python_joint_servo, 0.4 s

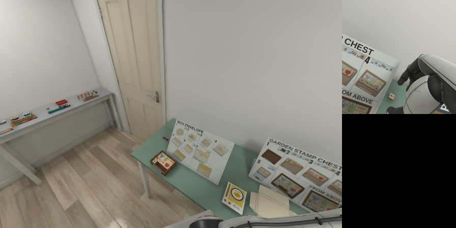R joints 107 52 53 -119 -63 136, -28 -798 227, 19 -3 -98, 43 -90 11, 40, tips 21 24 176, 21 109 178, 9 62 106, -14 57 94, -30 55 85. Torso joints 581. Base. Camera 22 127 845, 78 -24 -57, -29 -96 0
arm.servo_j([1.874, 0.908, 0.932, -2.075, -1.094, 2.374])
arm.gripper.move(0.040)
arm.move_thumb(0.021, 0.024, 0.176)
arm.move_index(0.021, 0.109, 0.178)
arm.move_middle(0.009, 0.062, 0.106)
arm.move_ring(-0.014, 0.057, 0.094)
arm.move_little(-0.030, 0.055, 0.085)
torso.move(0.581)
base.move(0.000, 0.000, 0.000)

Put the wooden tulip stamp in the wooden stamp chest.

arm.servo_j([1.870, 0.945, 0.886, -2.098, -0.996, 2.369])
